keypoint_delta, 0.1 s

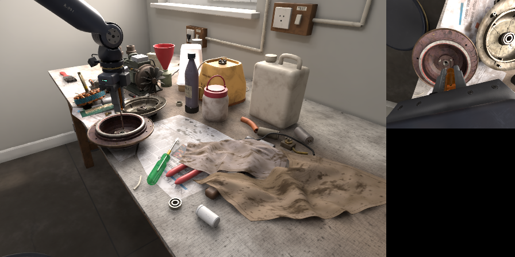R -242 340 747, 1 100 0, 21 0 98, 19. Base. Camera 461, 0 49 87, 100 0 0

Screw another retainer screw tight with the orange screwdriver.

R499503500493499525504499478 B500500500
